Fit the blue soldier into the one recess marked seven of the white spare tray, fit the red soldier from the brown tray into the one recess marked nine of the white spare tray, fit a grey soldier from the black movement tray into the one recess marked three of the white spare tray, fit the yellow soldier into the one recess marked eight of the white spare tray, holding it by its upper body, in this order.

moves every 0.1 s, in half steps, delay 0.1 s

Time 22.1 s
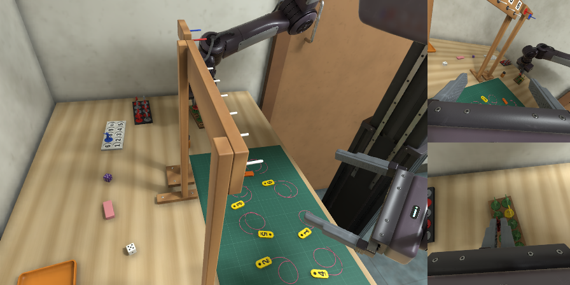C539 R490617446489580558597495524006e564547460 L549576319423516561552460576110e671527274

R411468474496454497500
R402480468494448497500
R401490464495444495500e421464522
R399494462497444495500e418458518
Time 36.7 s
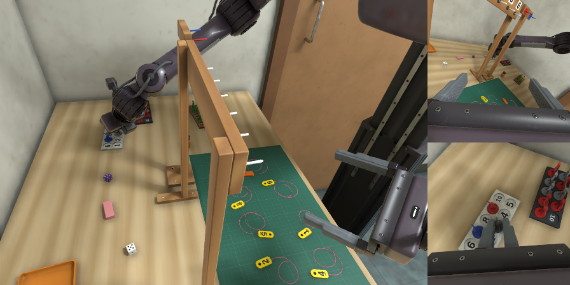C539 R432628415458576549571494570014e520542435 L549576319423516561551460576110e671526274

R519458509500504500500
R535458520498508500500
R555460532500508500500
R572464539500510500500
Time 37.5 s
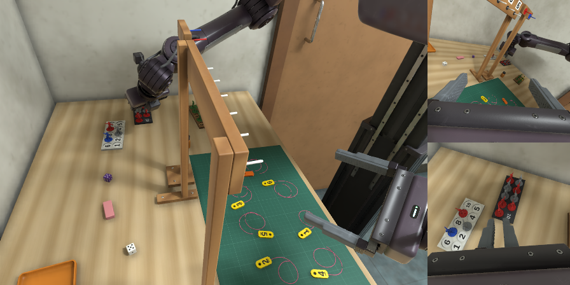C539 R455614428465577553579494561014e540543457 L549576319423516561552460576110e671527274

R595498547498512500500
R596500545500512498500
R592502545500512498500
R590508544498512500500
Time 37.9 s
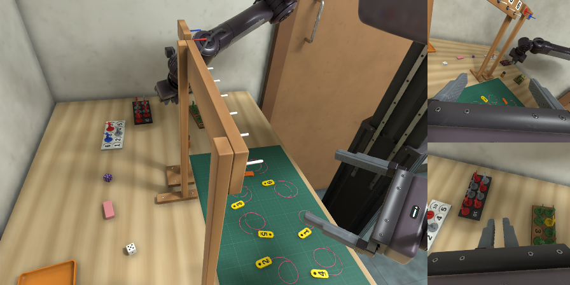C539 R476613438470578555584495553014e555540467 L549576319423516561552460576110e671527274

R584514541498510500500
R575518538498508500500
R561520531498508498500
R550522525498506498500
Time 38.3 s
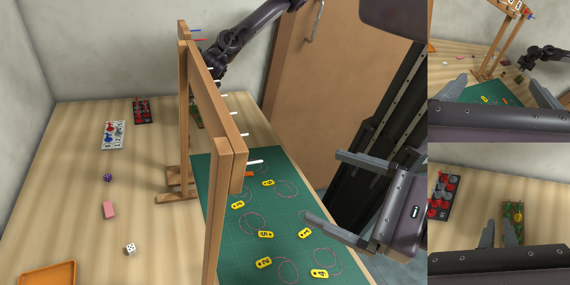C539 R493617446474579556588495547014e564533474 L549576319423516561552460576110e671527274

R539520519500504500500
R528514513500504500500
R517508509
hold
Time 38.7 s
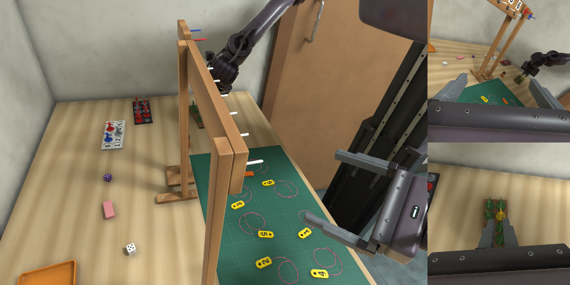C539 R500621450477579556589495544014e565530476 L549576319423516561551460576110e671527274

hold
hold
R498500510
R494502521500502500500
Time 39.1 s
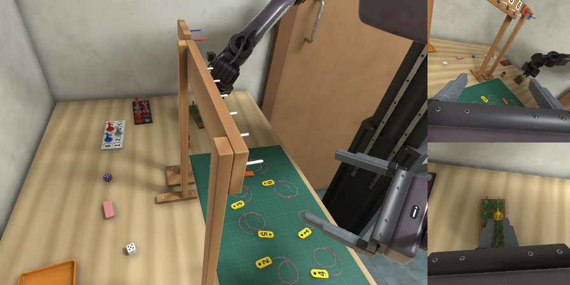C539 R500621450477579556590495544014e566530476 L549576319423516561551460576110e671527274

R491508529500504500500
R489512528498504500500
R492518521500504500500
R496522511e495510495
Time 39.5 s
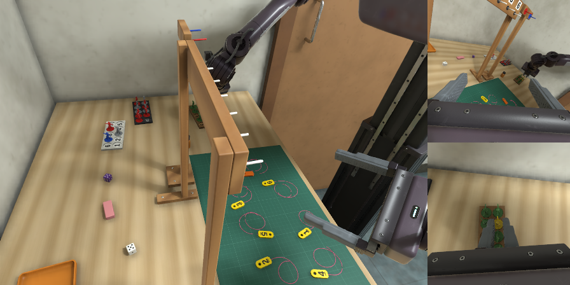C539 R498623456479580556591495542014e567532475 L549576319423516561551460576110e671527274

R499522506
R502520502
R502514500
R502510498
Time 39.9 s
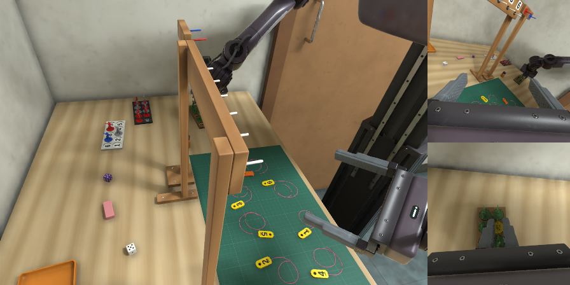C539 R498628457479579557591495541014e565533475 L549576319423516561551460576110e671527274

hold
R502500500
R504498501500500500495
R502498500
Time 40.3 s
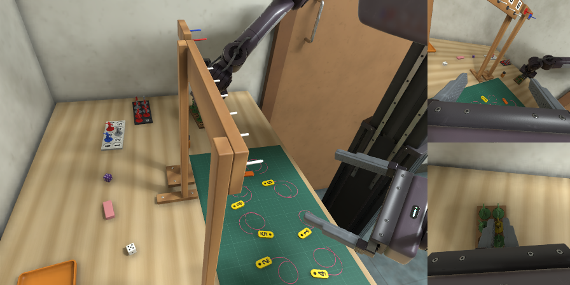C539 R498629457479579557591495541014e565533474 L549576319423516561551460576110e671527274

hold
hold
hold
R502500500500500500497
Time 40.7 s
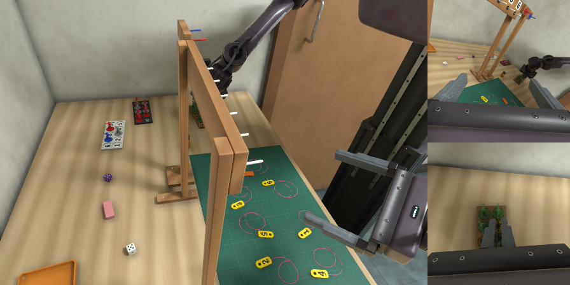C539 R498629457479579557591495541008e565533474 L549576319423516561551460576110e671527274

hold
hold
R502498500
R502490502
R502478502
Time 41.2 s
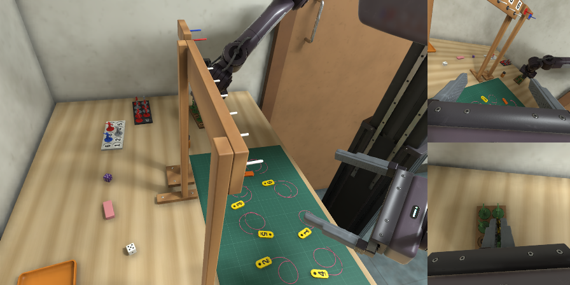C539 R498629457479579557591494541006e565533475 L549576319423516561551460576110e671527274

R502464500
R500454498
R482448489498492498500
R459448479499484496500
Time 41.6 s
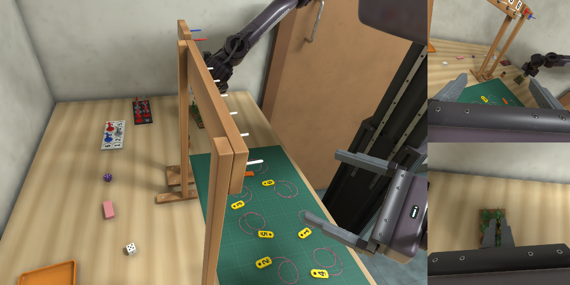C539 R497620457479580556591494542006e570532475 L549576319423516561552460576110e671527274

R435454466499476494500
R420462457497468491500
R416472457495464491500
R416480457495464493500
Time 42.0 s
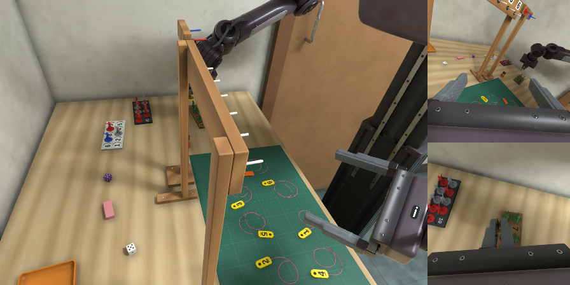C539 R482611449472582550580490560006e566540468 L549576319423516561551460576110e671527274

R416486457495464495500
R416492457495464495500
R417496455494464497500
R419498455494462497500
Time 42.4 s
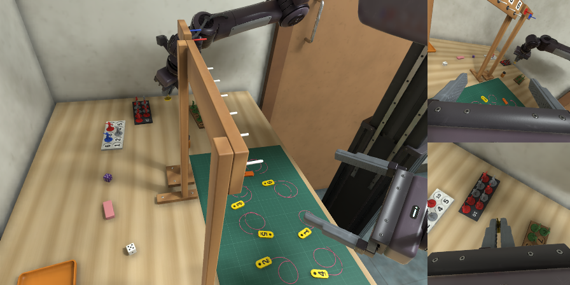C539 R463609439464585539560489579006e555544463 L549576319423516561551460576110e671527274

R421502455496462499500e440498481
R421506453496464499500
R421510451494464501500
R422512450494464501500
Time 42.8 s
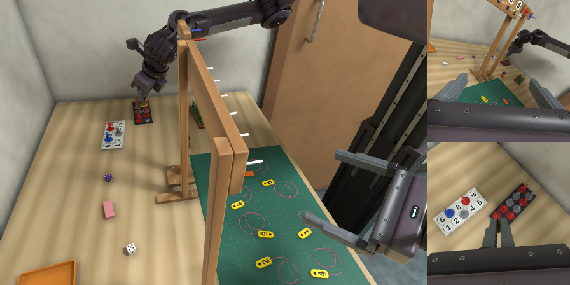C539 R445610429457587525535491593006e541543458 L549576319423516561551460576110e671527274

R429518453496466499500
R439520457496470499500
R452522463496476499500
R463520469496480499500
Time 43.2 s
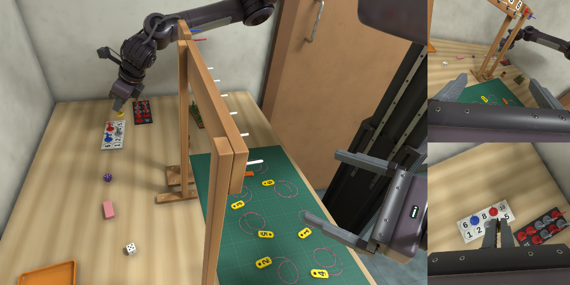C539 R429615419453588511512493599006e529541451 L549576319423517561551460576110e671527274

R474516475498486500500
R483512483498490500500
R494506491
hold
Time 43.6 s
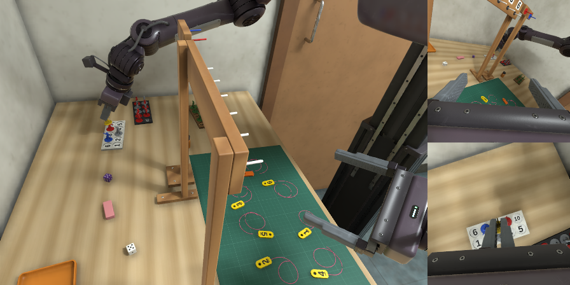C539 R424619414453588505502495600006e525541447 L549576319423516561551460576110e671527274

R502496500
hold
hold
hold
R502510498502500500500
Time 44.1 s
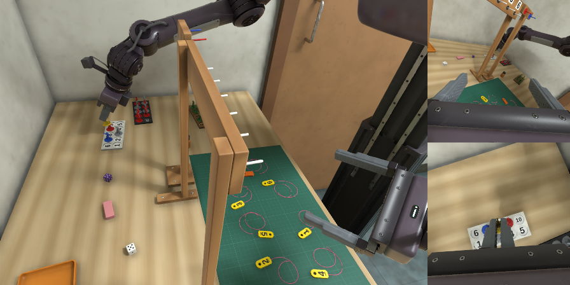C539 R424619414453588505502495600006e525541447 L549576319423516561551460576110e671527274

R503522496
R505530497e499510482
R504530499
R506526501
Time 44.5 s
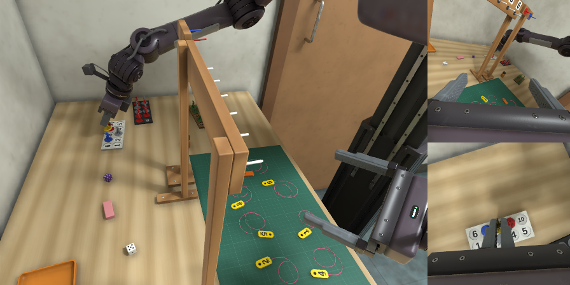C539 R424625413453588506502494600006e524542444 L549576319423516561551460576110e671527274

R506518501
R504510501
R502506500
R498502500
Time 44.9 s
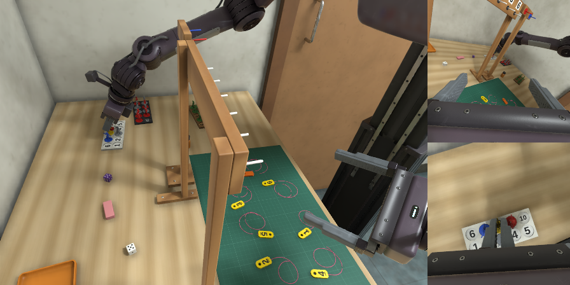C539 R424628414453588506502494600006e524542443 L549576319423516561551460576110e671527274

R498502500500500502500
R500500500501500508500
R504500501501498514500
R506502501500498520500
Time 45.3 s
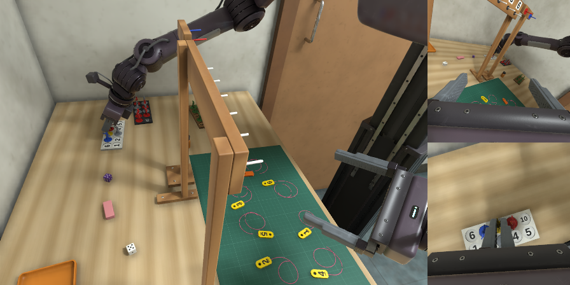C539 R423629413448585506502494600006e525543445 L549576319423516561551460576110e671527274

R508502501500498520500
R506502501500500512500
hold
R502500500500500500500
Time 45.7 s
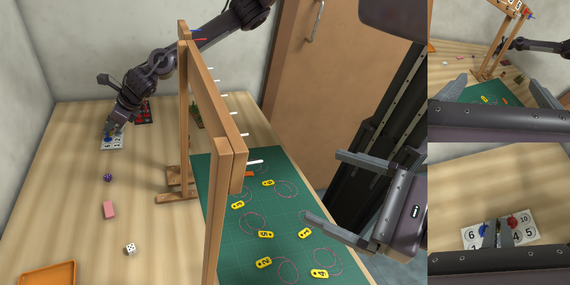C539 R424629413440580506502494600006e528543447 L549576319423516561552460576110e671527274

hold
R502500500500500500510
R502500500500500500508
hold
hold
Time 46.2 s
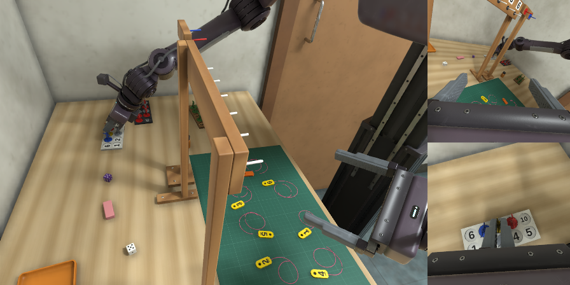C539 R424629413440579506502494600011e528543448 L549576319423516561551460576110e671527274

hold
R502490500
R502478500
R502466500
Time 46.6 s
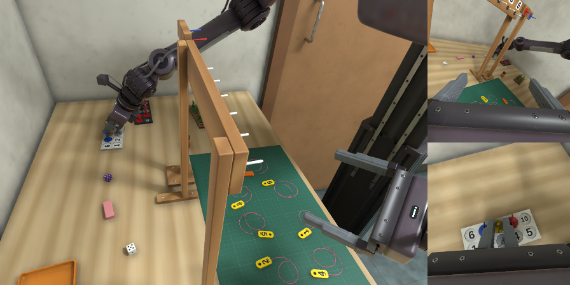C539 R424628413440580506502494600014e529543449 L549576319423516561551460576110e671527274

R506456501
R518446501e515490529
R531440499500500500540e522490534
R544442502500500500540
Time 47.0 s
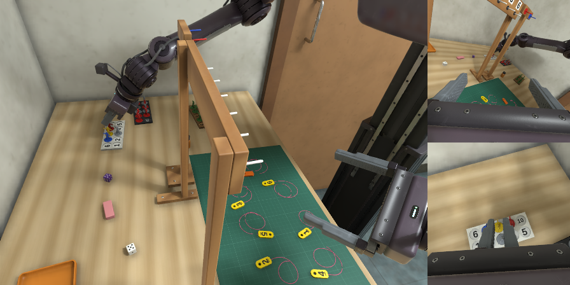C539 R427618413440580506502494600014e532540455 L549576319423516561551460576110e671527274

R555448502500500500540
R555458502500500500540
R547470500500500500540
R535480500500500500535
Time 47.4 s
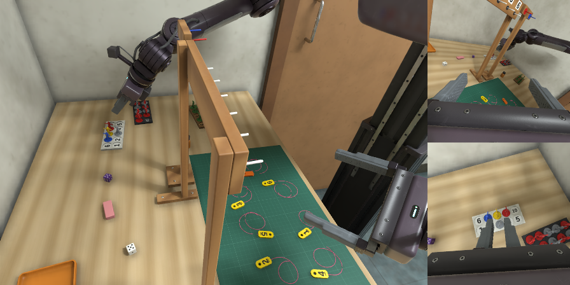C539 R439607413439579505501494600040e538536464 L549576319423516561552460576110e671527274

R526486501
R514492500
hold
hold
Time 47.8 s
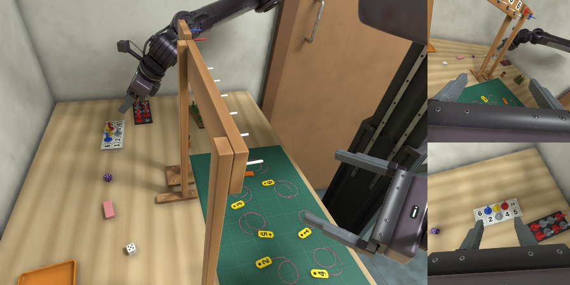C539 R442605413439579505501494600056e540535466 L549576319423516561551460576110e671527274

hold
hold
hold
hold
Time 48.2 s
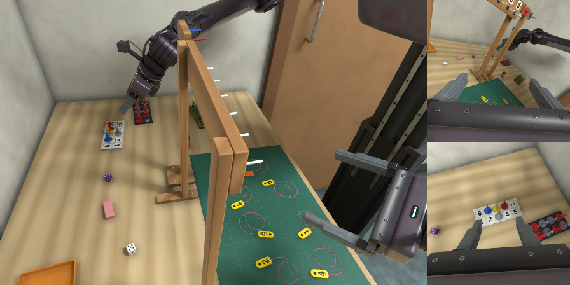C539 R442605413440579506501494600060e540535466 L549576319423516561551460576110e671527274

hold
hold
hold
hold
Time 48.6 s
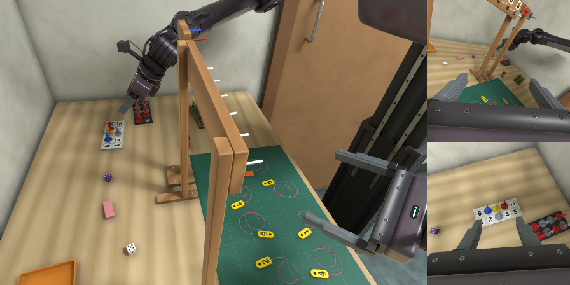C539 R442606413440580506501494600060e540535466 L549576319423516561551460576110e671527274

done
